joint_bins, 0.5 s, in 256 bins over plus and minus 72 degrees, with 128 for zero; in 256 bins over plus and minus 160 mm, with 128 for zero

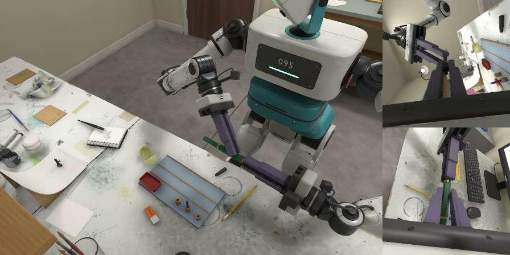R joints 54 30 -38 126 -113 80 -29, 444 14 192, 35 71 -61, 87 0 50, 16. L joints 54 58 -64 99 -17 52 167, 450 68 182, 1 -100 0, 17 0 -99, 12. Torso joints 239. Base. Camera 874 245 790, -51 -46 -72, -64 77 -4

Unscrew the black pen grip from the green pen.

128 128 128 128 128 128 128 0 157 131 90 128 153 126 136 54 128 128 128 128
